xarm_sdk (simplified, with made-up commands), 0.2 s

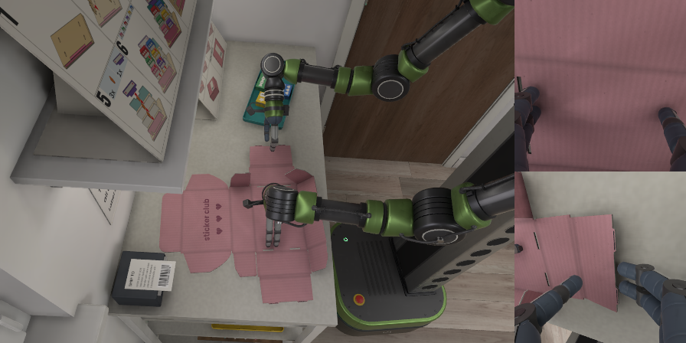R 540 -238 859, 0 31 -95, 0 -95 -31, 39, tips 0 -29 145, 12 27 147, -12 28 146. L 567 20 815, 0 1 -100, 0 -100 -1, 126, tips 0 75 145, 12 -74 146, -12 -74 146. Base. Camera 711 508 1823, -10 -55 -83, -99 8 7
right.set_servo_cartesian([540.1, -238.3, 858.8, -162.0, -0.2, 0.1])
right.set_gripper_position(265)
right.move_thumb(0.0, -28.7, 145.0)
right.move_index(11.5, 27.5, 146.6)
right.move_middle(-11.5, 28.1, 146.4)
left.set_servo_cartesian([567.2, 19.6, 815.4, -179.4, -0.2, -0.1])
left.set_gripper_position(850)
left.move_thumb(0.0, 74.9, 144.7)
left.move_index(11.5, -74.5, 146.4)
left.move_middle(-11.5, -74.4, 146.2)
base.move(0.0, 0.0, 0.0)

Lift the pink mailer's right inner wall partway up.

right.set_servo_cartesian([540.8, -237.8, 843.2, -162.0, -0.2, 0.1])
right.set_gripper_position(267)
right.move_thumb(0.0, -28.4, 144.9)
right.move_index(11.5, 27.8, 146.7)
right.move_middle(-11.5, 28.3, 146.3)
left.set_servo_cartesian([564.8, 21.5, 800.9, -178.1, 0.1, 0.0])
left.set_gripper_position(792)
left.move_thumb(0.0, 67.3, 147.5)
left.move_index(11.5, -69.3, 148.5)
left.move_middle(-11.5, -66.9, 148.8)
base.move(0.0, 0.1, 0.0)
